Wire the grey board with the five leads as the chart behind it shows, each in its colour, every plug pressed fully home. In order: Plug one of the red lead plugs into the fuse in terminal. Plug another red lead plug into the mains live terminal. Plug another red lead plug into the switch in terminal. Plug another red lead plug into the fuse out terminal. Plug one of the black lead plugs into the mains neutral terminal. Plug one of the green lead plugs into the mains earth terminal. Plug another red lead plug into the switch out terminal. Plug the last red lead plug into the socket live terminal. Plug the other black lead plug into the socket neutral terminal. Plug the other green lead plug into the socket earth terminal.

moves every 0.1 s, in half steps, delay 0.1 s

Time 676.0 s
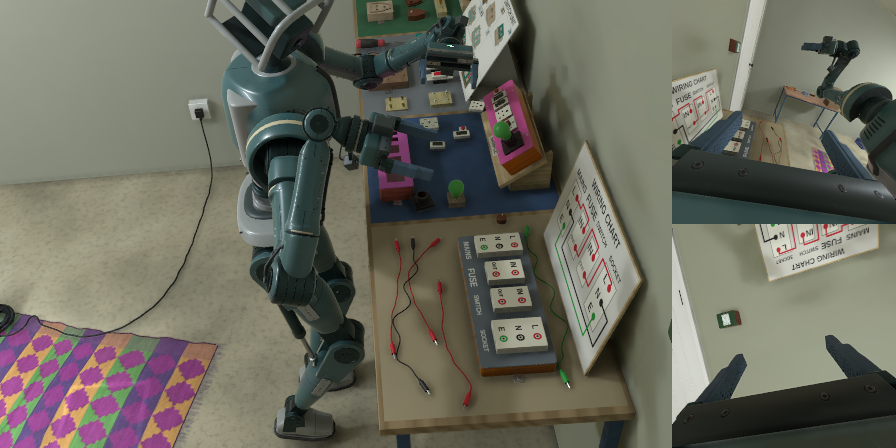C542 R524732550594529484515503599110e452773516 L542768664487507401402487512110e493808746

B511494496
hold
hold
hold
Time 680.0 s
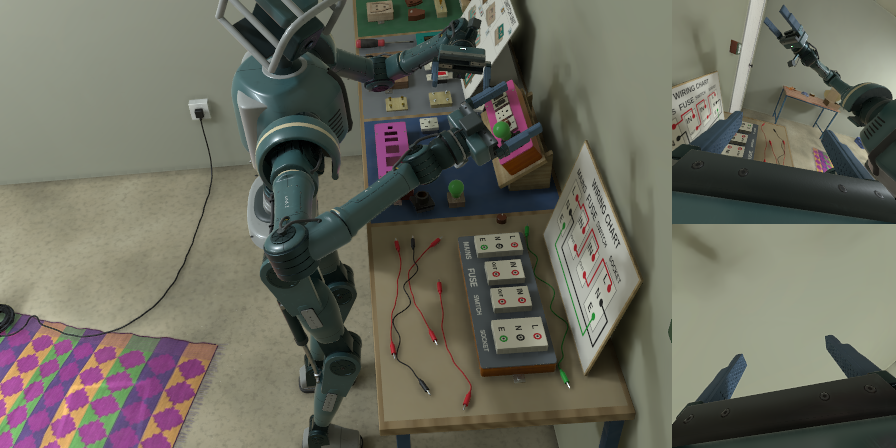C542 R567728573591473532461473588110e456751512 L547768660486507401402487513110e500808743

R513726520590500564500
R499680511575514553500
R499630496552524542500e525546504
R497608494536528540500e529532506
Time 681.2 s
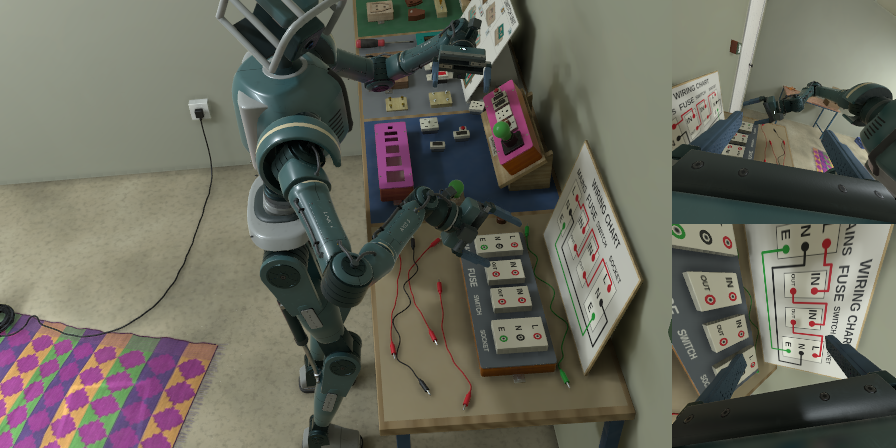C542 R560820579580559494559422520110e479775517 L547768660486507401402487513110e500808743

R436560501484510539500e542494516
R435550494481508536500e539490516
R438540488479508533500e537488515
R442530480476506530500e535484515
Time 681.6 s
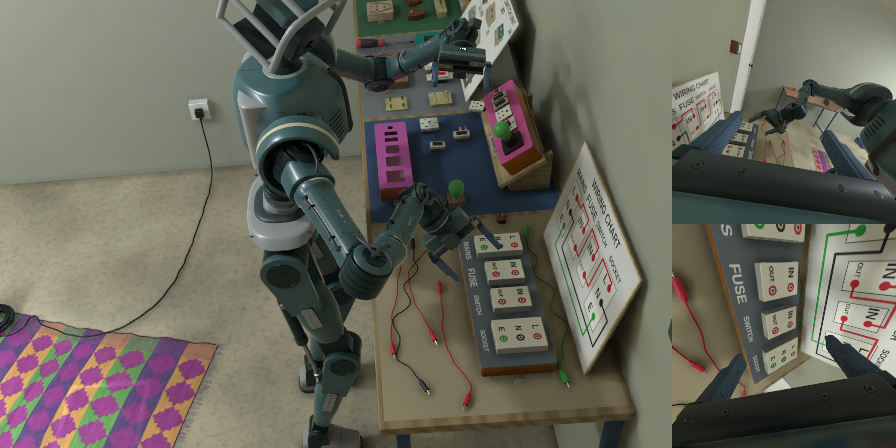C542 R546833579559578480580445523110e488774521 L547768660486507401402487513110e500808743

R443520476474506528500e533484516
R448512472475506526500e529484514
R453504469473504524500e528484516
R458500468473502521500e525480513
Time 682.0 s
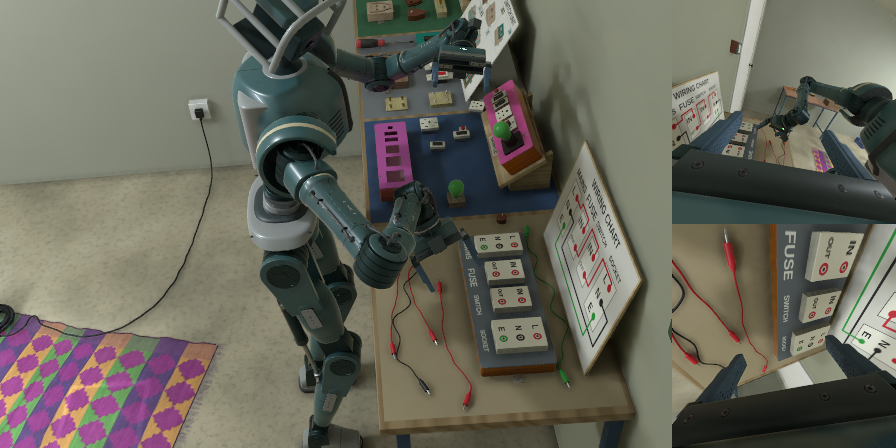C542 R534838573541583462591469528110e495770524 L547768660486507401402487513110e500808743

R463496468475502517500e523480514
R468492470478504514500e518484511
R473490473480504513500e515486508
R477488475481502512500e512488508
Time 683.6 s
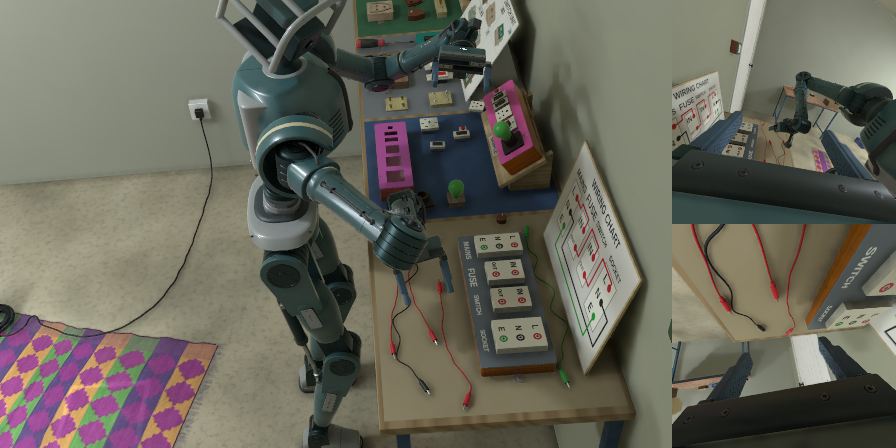C542 R519841561522570432595500530087e505767531 L547768660486507401402487513110e500807743

R499554499500498500460
R500552497500500500460e512524516
R502546496501500499461e509518513
R503528497
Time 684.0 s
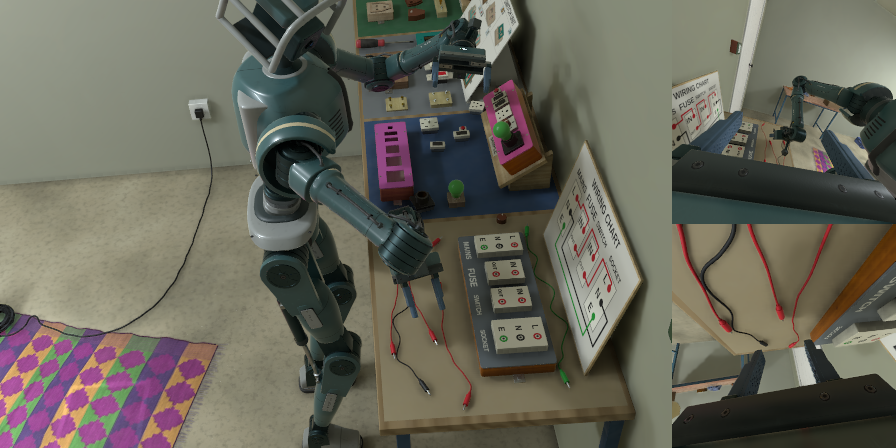C542 R518853560522570432595500531051e507774534 L547768660486507401402487513110e500808743

hold
R500500500
hold
R500504500501500501500
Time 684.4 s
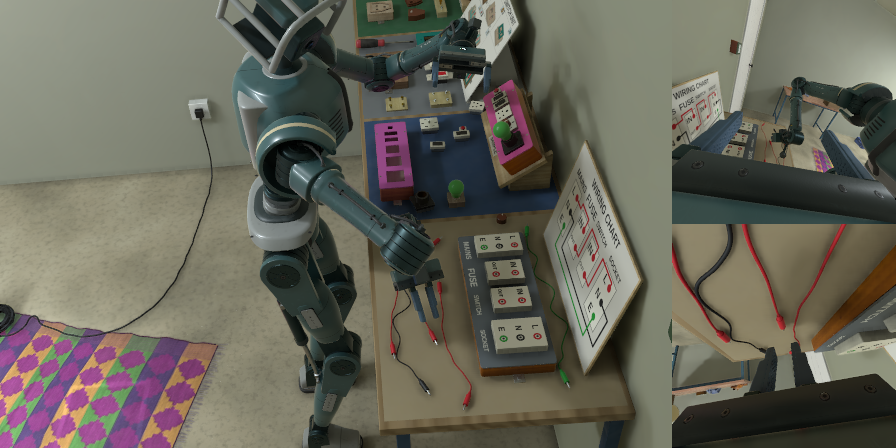C542 R519857560522571433595500531021e508775535 L547768660486507401402487513110e500808743

R503528492510498505500
R505550485518496508500e463512471
R504548486514498506500e462526475
R505534493e476528489
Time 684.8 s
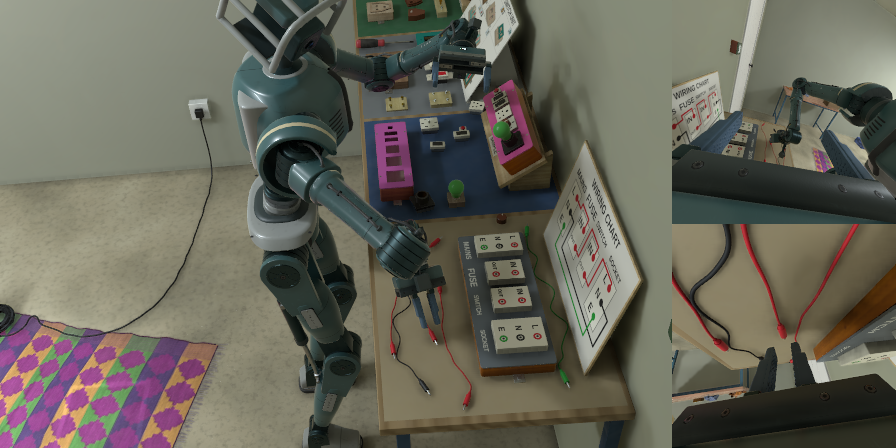C542 R519863559520576438595501532021e504776532 L547768660486507401402487513110e500808743

R504522499e492520500
R501514499
R501508499
hold
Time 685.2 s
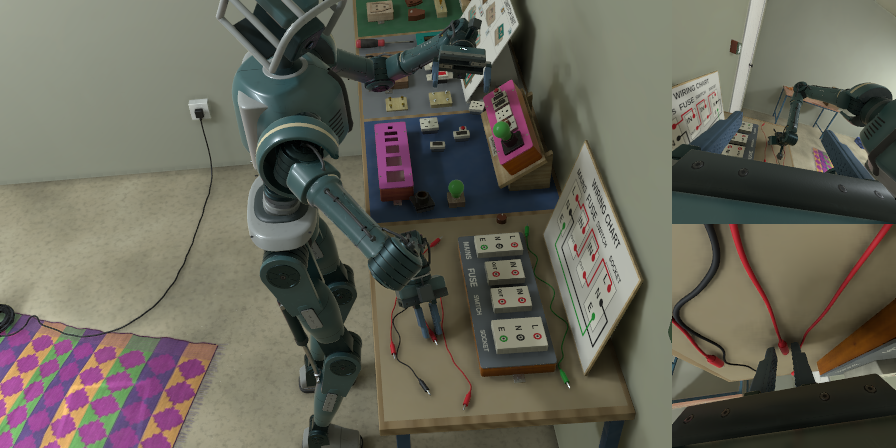C542 R520869558520578440595501532021e501781531 L547768660486507401402487513110e500808743

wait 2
R500502500
R500506500
R500500500
hold
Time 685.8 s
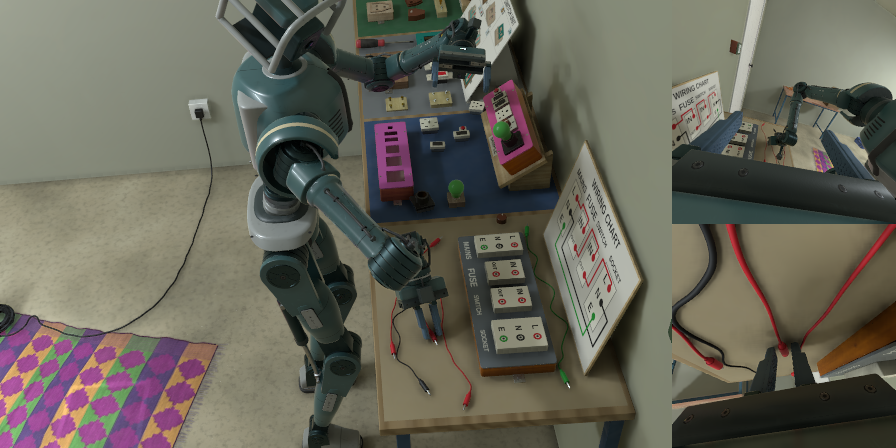C542 R520869558520577440595501532021e501781531 L547768660486507401402487513110e500808743

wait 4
R500500500500500500479
hold
hold
hold
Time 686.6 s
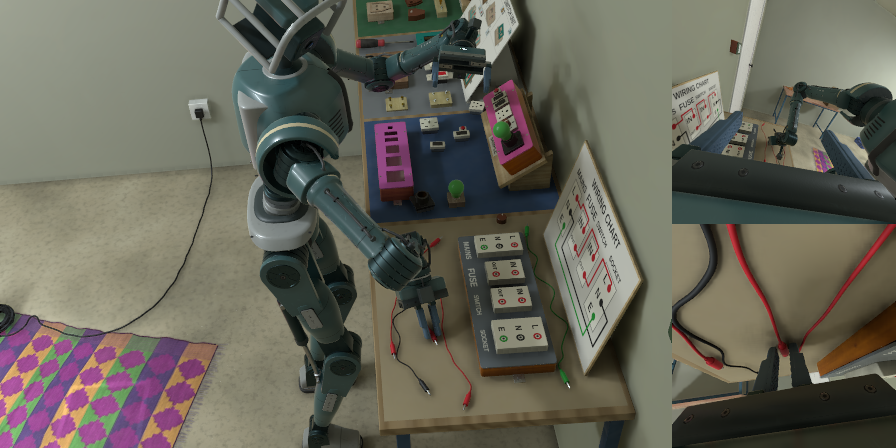C542 R520869558520578440595501532011e501781531 L547768660486507401402487513110e500808743

hold
hold
R504480504500502497500
R512458511506506492500
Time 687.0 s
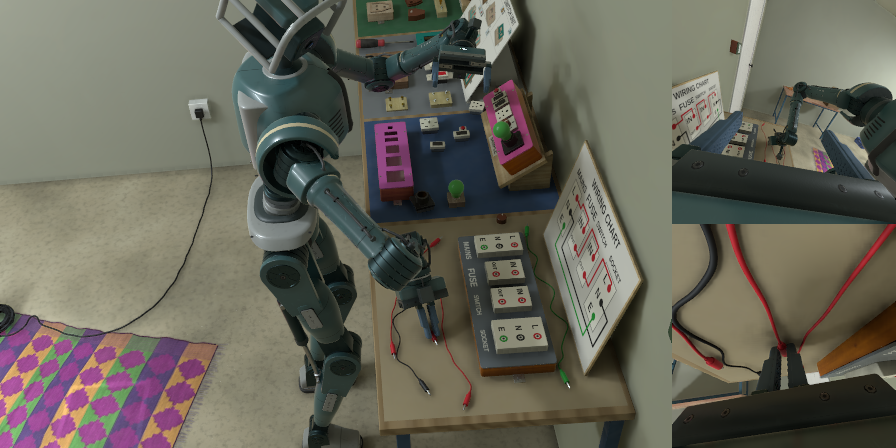C542 R520869558520578440595501532010e501781531 L547768660486507401402487513110e500808743

R527448518521514478500
R540448526533524465500
R548452532539528459500
R555458537540530461500
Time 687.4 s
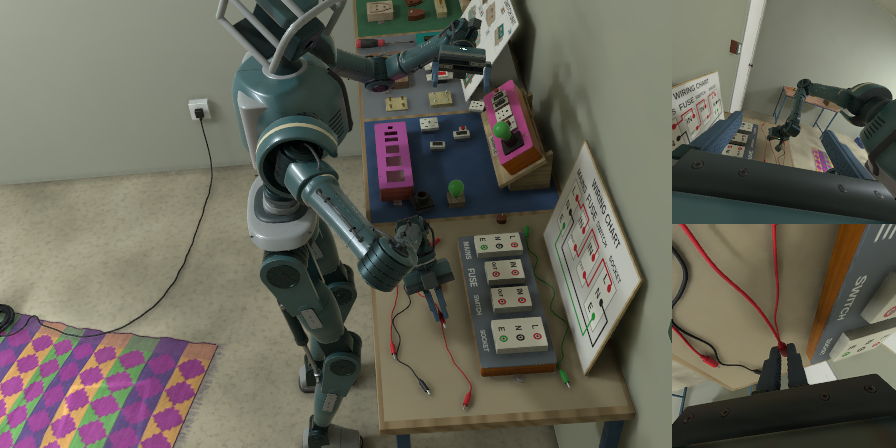C542 R527857563528583452596478517010e496775526 L547768660486507401402487513110e500808743

R560464540542530462500
R563468540544530465500
R564472542548530467500
R563474540548530470500
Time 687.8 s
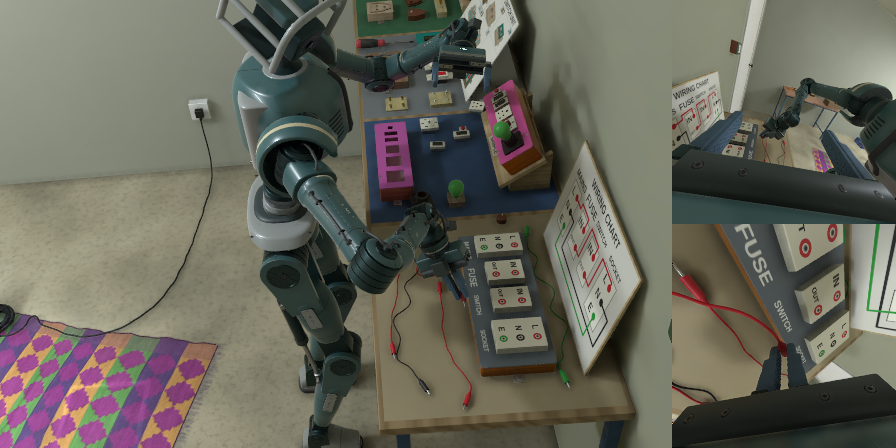C542 R541849572542587473586453482010e491773522 L547768660486507401402487513110e500808743

R563478540548530473500e497494497
R564480542551530473500
R562484541551530476500
R560488540553530479500
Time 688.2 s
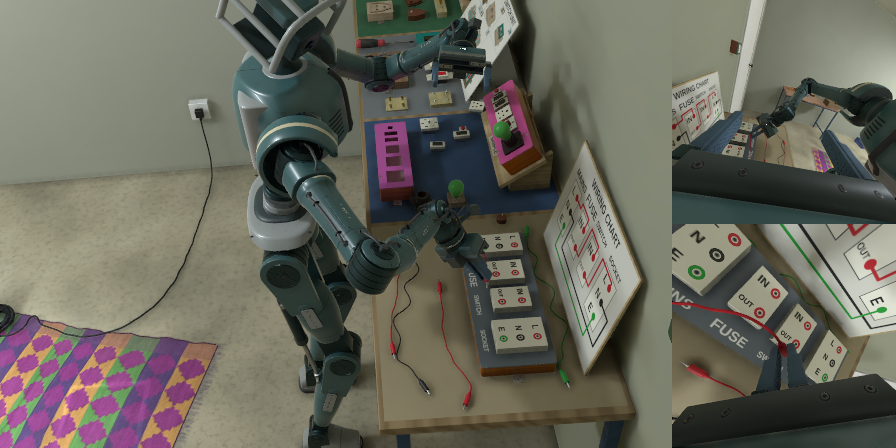C542 R554844582555583495568452444010e490772522 L547768660486507401402487513110e500808743

R556494538555528480500
R553500535555526483500
R547508531556524484500
R540518526556524487500
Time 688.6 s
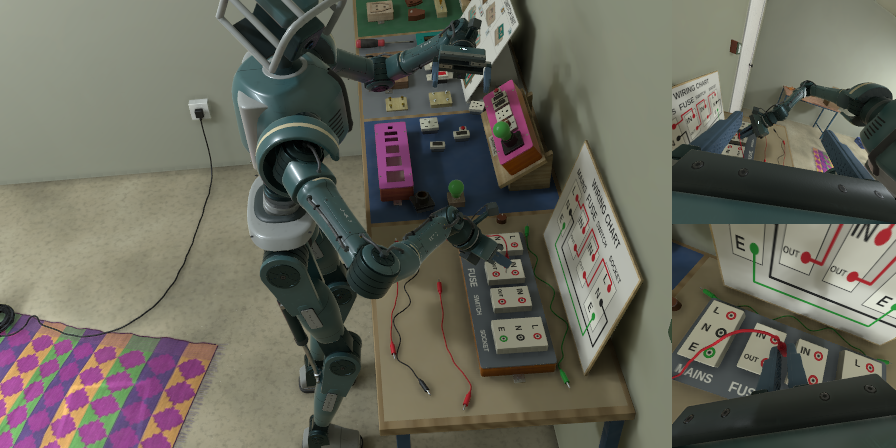C542 R567843590566574515547475415010e491776523 L547768660486507401402487513110e500808743

R525524515541518492500
R512526508527510494500
R503518503514504498500
hold
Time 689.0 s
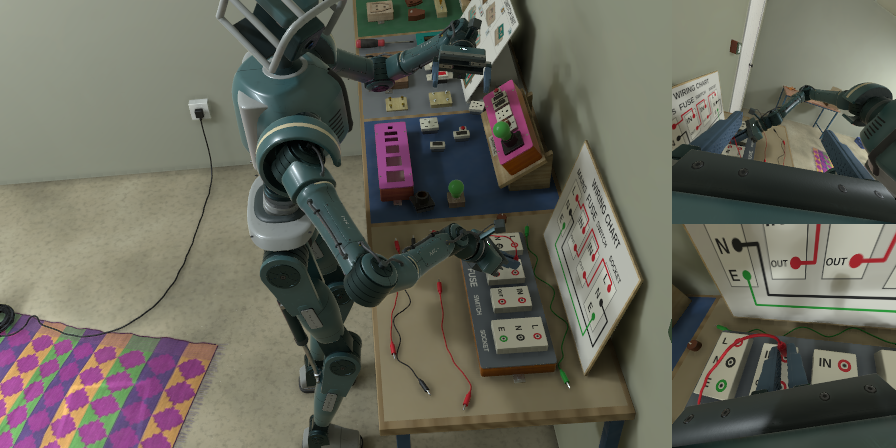C542 R572848594571564527536499407010e489783524 L547768660486507401402487513110e500808743

hold
hold
R503504503500498500500
R504508504501498501500
R503510503503498503500
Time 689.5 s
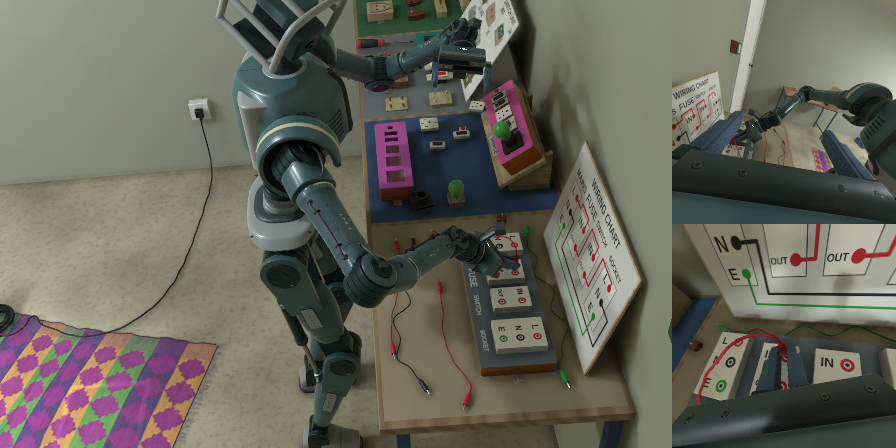C542 R572849594571564529537501407010e489784524 L547768660486507401402487513110e500808743

R500512500
R499512499
R499514499499500501500
hold
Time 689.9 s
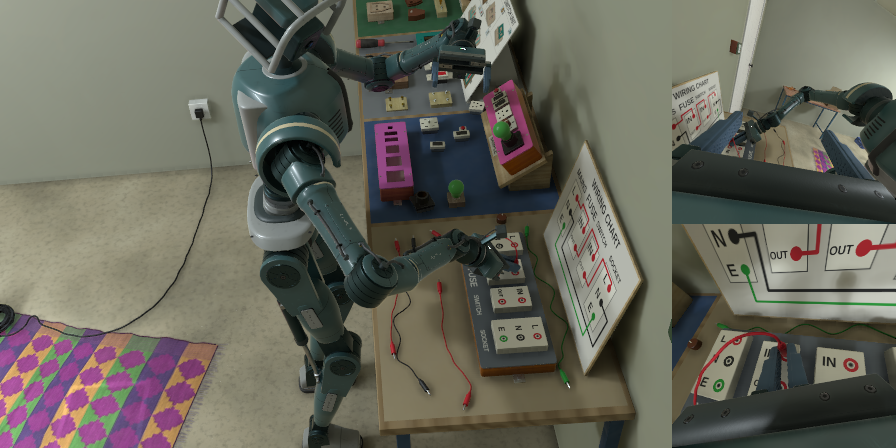C542 R572851594570565530538502407010e489785524 L547768660486507401402487513110e500808743

hold
R497518497
R496528496498502504500
R496536496498502507500
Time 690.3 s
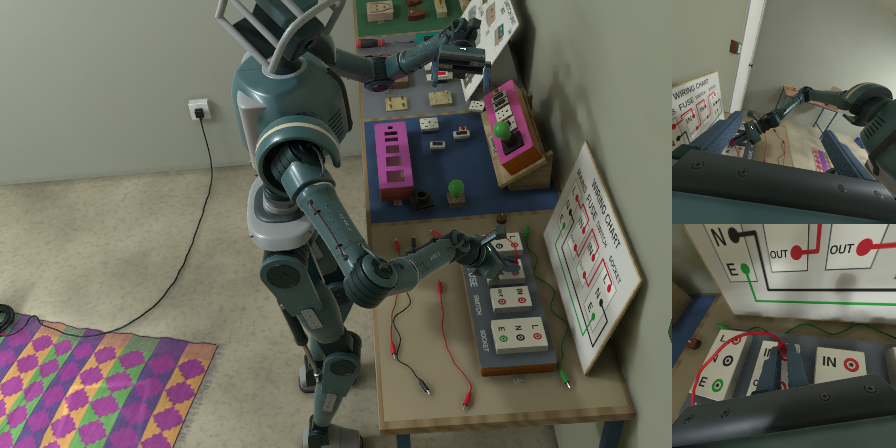C542 R572852594571564530538501407010e489785525 L547768660486507401402487513110e500808743

R495538494497502508500
R493542493
R493544493497502511500
hold
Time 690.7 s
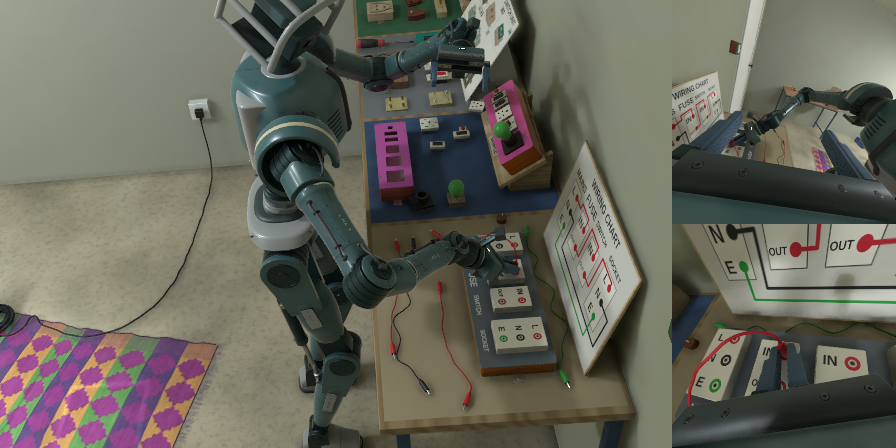C542 R572853594571564529537501407010e489786525 L546768660486507401402487513110e500808743

hold
hold
hold
R492542491
R492544491
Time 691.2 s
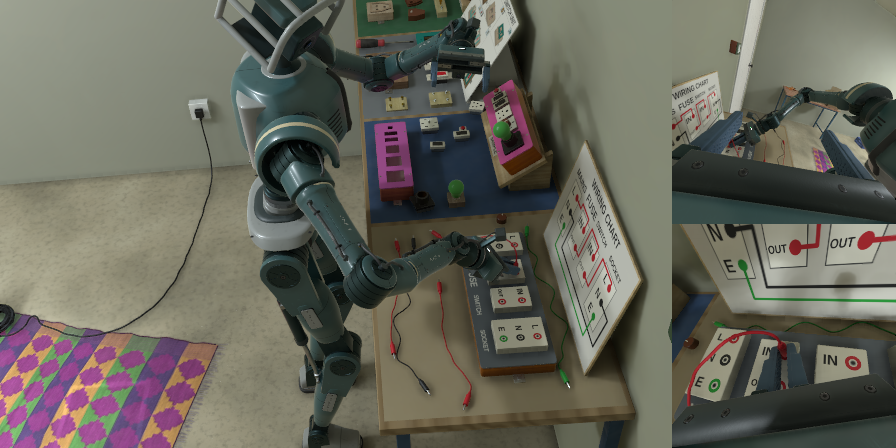C542 R572853594571564529537502407010e489786525 L547768660486507401402487513110e500808743

R491546490
R491546490495502512500e514500506
R491546490
hold
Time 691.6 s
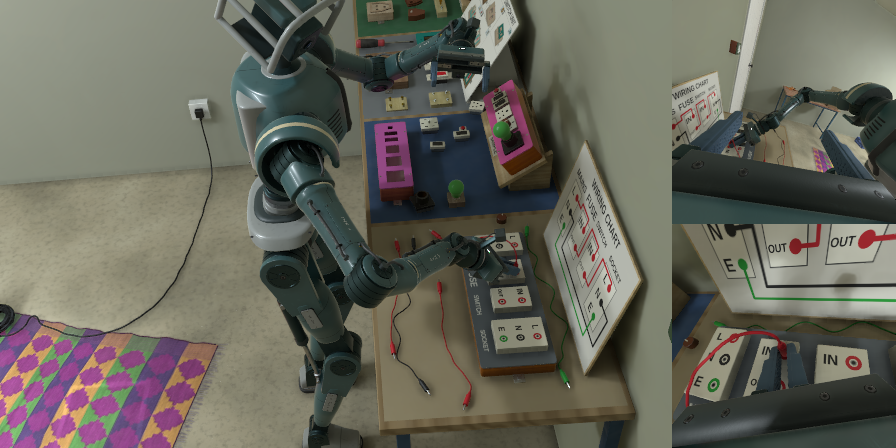C542 R572853594571564530537502407010e489786525 L547768661486507401402487513110e500808743

hold
hold
R495528494497502508500
R497514497498500504500
R500506500
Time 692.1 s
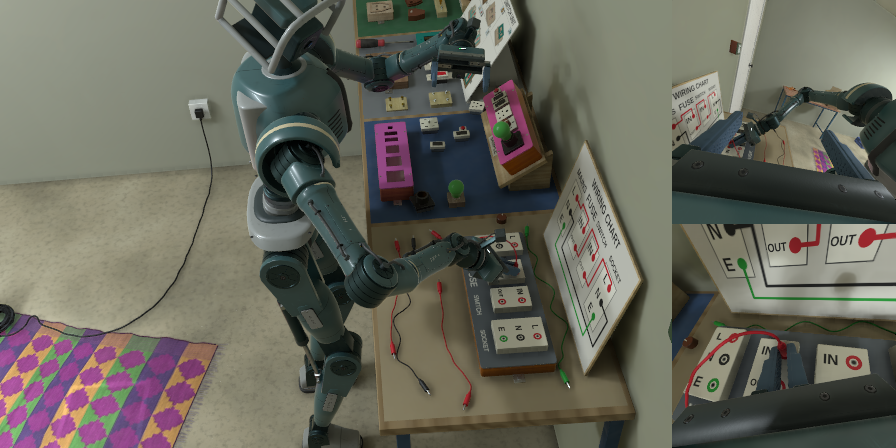C542 R572854594571564530537502407010e489786525 L547768660486507401402487513110e500808743

R501500501499500501500
R501498501
hold
hold
R495500512500500500511
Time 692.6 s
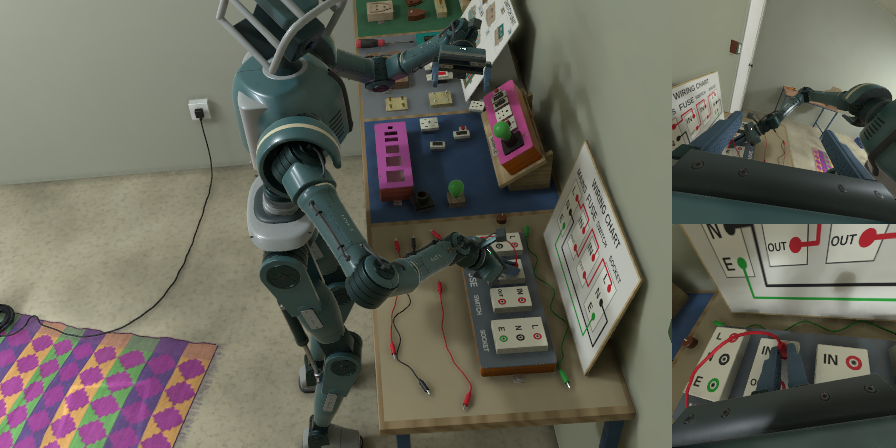C542 R572854594570565529537501407010e489786525 L547768660486507401402487513110e500808743

R492500521
R492500518
R491496511
R476482506
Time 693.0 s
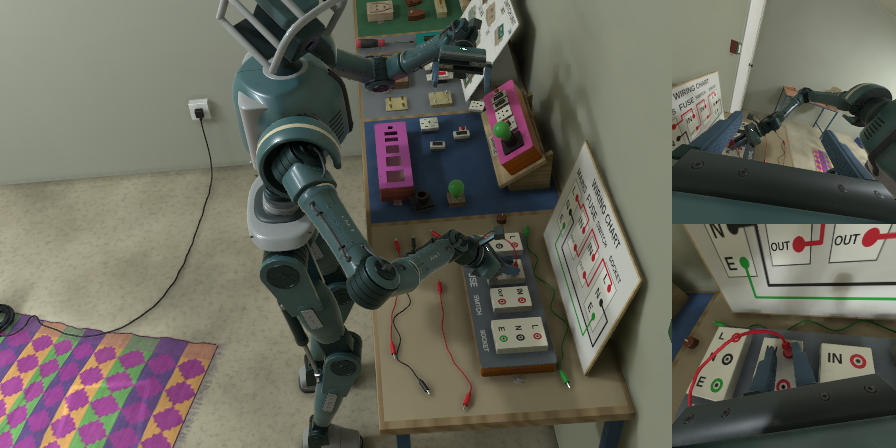C542 R571854595571565528536501407021e490787526 L547768660486507401402487513110e500808743

R459462499
R450438505504498502500
R454430506505502506500
R461442522516510523500
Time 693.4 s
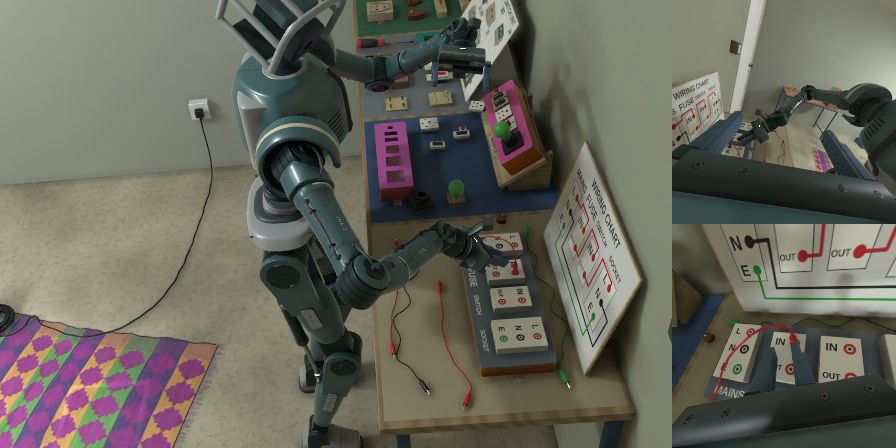C542 R563844596570565530537503407021e485782522 L547768660486507401402487513110e500808743

R460460536526516541500
R459474547530520548500e525480507
R462486553529522550500e535492515
R465498556526524549500e541502522
